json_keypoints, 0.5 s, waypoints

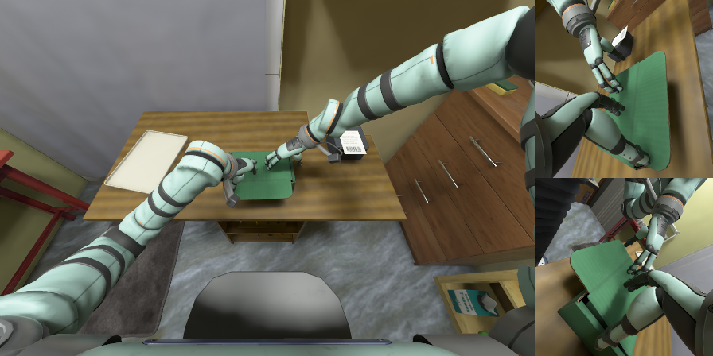R 488 -53 866, 11 4 -99, -13 99 3, 81, tips 13 -10 103, 18 88 104, 3 90 105. L 433 71 867, 7 15 -99, -75 66 4, 76, tips 13 5 105, 18 -84 106, 3 -84 105. Base. Head 0 48. Camera 156 0 1317, 53 0 -85, 0 -100 0
{"right": {"points": [474.3, -58.6, 985.2, 494.2, -103.3, 864.7, 481.3, -3.6, 867.5], "thumb": [12.6, -10.2, 103.1], "index": [18.1, 88.3, 104.2], "middle": [3.4, 89.6, 105.3]}, "left": {"points": [424.3, 53.5, 985.8, 396.7, 102.7, 869.4, 469.0, 39.3, 865.3], "thumb": [12.9, 4.7, 104.8], "index": [17.7, -84.1, 105.5], "middle": [3.2, -84.1, 105.2]}, "base": [0.0, 0.0, 0.000], "head": [-0.001, 0.838]}

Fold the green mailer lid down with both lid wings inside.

{"right": {"points": [561.1, -30.1, 991.8, 574.1, -61.2, 866.1, 548.7, 35.2, 880.0], "thumb": [12.1, -9.7, 103.6], "index": [18.5, 89.2, 104.5], "middle": [3.5, 90.1, 105.2]}, "left": {"points": [423.4, 34.3, 976.6, 377.4, 72.4, 861.8, 468.9, 40.6, 855.6], "thumb": [13.1, 5.5, 104.6], "index": [17.6, -84.1, 105.4], "middle": [3.1, -84.3, 105.2]}, "base": [0.1, -0.1, 0.000]}
